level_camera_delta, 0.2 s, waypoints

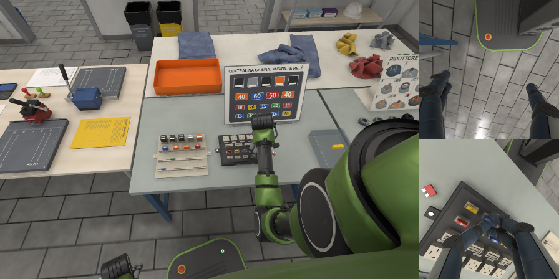R 213 796 458, -14 97 -18, -66 -23 -71, 0, tips 0 -5 144, 12 8 147, -12 1 145. L -272 935 -69, -4 100 3, 24 4 -97, 126, tips 0 75 145, 12 -74 147, -12 -74 147. Base. Head -21 56. Camera 1655, 0 83 56, 100 0 0

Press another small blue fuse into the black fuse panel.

R499500501500500500500t500511494i500486493m500492496 L500500500 E500500
